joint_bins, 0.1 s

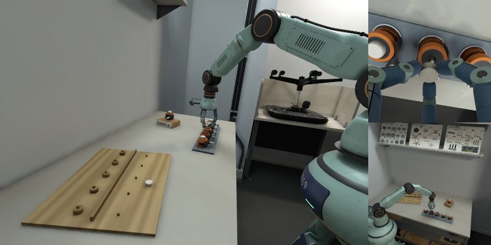R joints 42 55 71 5 50 62, 452 -419 105, 0 1 -100, -28 -96 0, 22, tips 0 -20 145, 16 9 145, -17 9 145. Torso joints 307. Base. Camera 341 527 391, 23 -93 -29, -96 -26 9

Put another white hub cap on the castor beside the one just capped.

128 128 128 128 128 128 13 128 128 128 128 128 128 128 128 128 128 128 128 128
